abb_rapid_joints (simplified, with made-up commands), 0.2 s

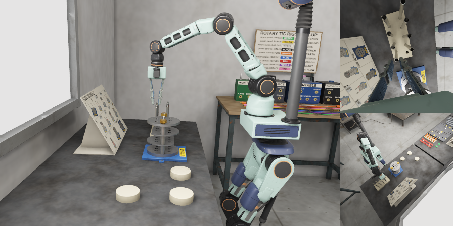R joints -11 33 -29 87 17 65 69, 559 -81 1058, 0 1 -100, -100 0 0, 22. Torso joints 396. Base. Camera 476 1469 1360, 1 -97 -23, -100 -1 4
MoveAbsJ [-11.1,32.6,-28.8,87.1,17.1,64.9,68.5], v10, fine, tool0;
g_MoveTo 21.9;
Set_torso [395.9];
Set_base [0.0,0.0,0.0];

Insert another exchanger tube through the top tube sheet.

MoveAbsJ [-10.9,33.2,-28.4,88.4,17.6,63.0,68.2], v80, fine, tool0;
Set_base [0.1,0.2,0.0];
